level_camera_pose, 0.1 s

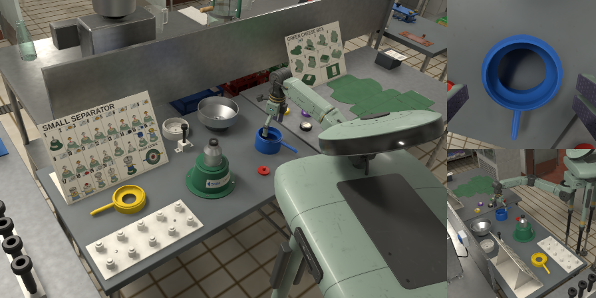R 281 1028 1353, 0 100 -1, 49 0 87, 120. Base. Camera 1130, 5 65 76, 100 -8 0
R570757588500600499549500587120 B500500500

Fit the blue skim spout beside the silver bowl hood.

R570757588500600500549500587120
